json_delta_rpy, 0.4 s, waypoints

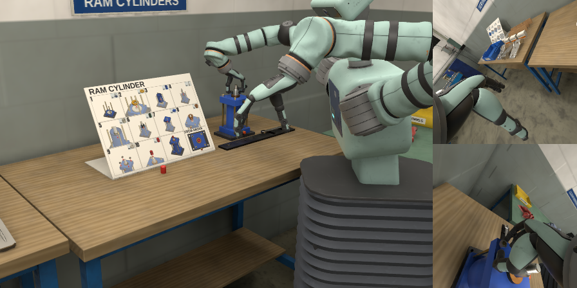R 421 -516 157, 0 0 -100, -91 -42 0, 11, tips 14 22 90, 15 56 91, 5 36 62. L 328 436 308, 0 0 -100, -94 -35 0, 81, tips 13 10 103, 18 -89 104, 3 -90 105. Base. Camera 346 1295 576, 8 -94 -33, -100 -9 1

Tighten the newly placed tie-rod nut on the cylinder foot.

{"right": {"position": {"x": 0.4, "y": -3.0, "z": -0.2}, "rotation": {"roll": 0.0, "pitch": 0.1, "yaw": 8.5}, "thumb": {"thumb_x": 0.1, "thumb_y": -0.2, "thumb_z": -0.3}, "index": {"index_x": -0.4, "index_y": -0.2, "index_z": -0.5}, "middle": {"middle_x": 0.0, "middle_y": 0.0, "middle_z": 0.1}}, "left": {"position": {"x": -0.1, "y": -0.1, "z": 0.1}}}
